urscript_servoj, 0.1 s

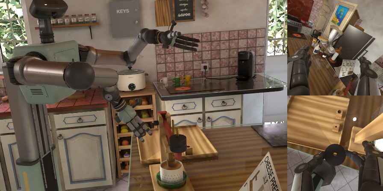R joints 92 28 -105 125 -62 -34 -127, 477 -13 166, 42 28 -86, 59 -80 3, 46, tips 0 -33 145, 23 77 145, 0 31 146, -23 78 145. L joints 66 54 -41 115 -36 -24 -153, 694 149 564, 85 -52 -7, -44 -78 44, 126, tips 0 76 145, 23 -74 147, 0 -74 147, -23 -74 147. Torso joints 910. Base. Camera 846 -1233 675, -26 93 -26, 97 25 -7
servoj([1.5993, 0.4946, -1.8281, 2.1888, -1.0781, -0.5861, -2.2093]) # right
rq_move(162) # right
set_thumb([0.000, -0.033, 0.145]) # right
set_index([0.023, 0.077, 0.145]) # right
set_middle([0.000, 0.031, 0.146]) # right
set_ring([-0.023, 0.078, 0.145]) # right
servoj([1.1532, 0.9482, -0.7089, 2.0048, -0.6297, -0.4128, -2.6751]) # left
rq_move(0) # left
set_thumb([0.000, 0.076, 0.145]) # left
set_index([0.023, -0.074, 0.147]) # left
set_middle([0.000, -0.074, 0.147]) # left
set_ring([-0.023, -0.074, 0.147]) # left
set_torso([0.910])
set_base([0.000, 0.000, 0.0000])

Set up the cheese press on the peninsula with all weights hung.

servoj([1.6476, 0.6367, -1.8110, 2.2510, -1.1004, -0.5379, -2.2238]) # right
rq_move(193) # right
set_thumb([0.000, -0.010, 0.138]) # right
set_middle([0.000, -0.005, 0.132]) # right
servoj([1.1530, 0.9486, -0.7089, 2.0057, -0.6298, -0.4139, -2.6746]) # left
set_base([0.000, 0.000, -0.0004])
